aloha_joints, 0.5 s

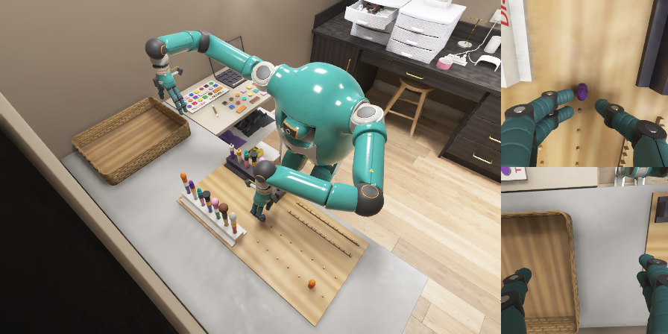R joints 77 105 -34 99 108 -107 -68, 416 -460 266, 0 0 -100, 0 100 0, 126, tips 0 -75 146, 12 74 147, -12 74 147. L joints 99 53 -70 107 -92 90 -105, 469 100 73, 0 1 -100, -100 0 0, 25, tips 0 21 146, 12 -21 147, -12 -21 147. Torso joints 418. Base. Camera 881 430 955, -47 -45 -76, -67 74 -2
[1.729, 0.925, -1.225, 1.860, -1.599, 1.567, -1.833, 0.20, 0.000, 0.021, 0.146, 0.012, -0.021, 0.147, -0.012, -0.021, 0.147, 1.346, 1.832, -0.587, 1.720, 1.885, -1.869, -1.179, 1.00, 0.000, -0.075, 0.146, 0.012, 0.074, 0.147, -0.012, 0.074, 0.147, 0.418, 0.000, 0.000, 0.000]

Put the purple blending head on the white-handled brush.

[1.669, 0.911, -1.255, 1.858, -1.671, 1.508, -1.834, 0.20, 0.000, 0.022, 0.146, 0.012, -0.021, 0.147, -0.012, -0.021, 0.147, 1.345, 1.833, -0.587, 1.720, 1.886, -1.868, -1.179, 1.00, 0.000, -0.075, 0.146, 0.012, 0.074, 0.147, -0.012, 0.074, 0.147, 0.418, 0.000, 0.000, 0.000]
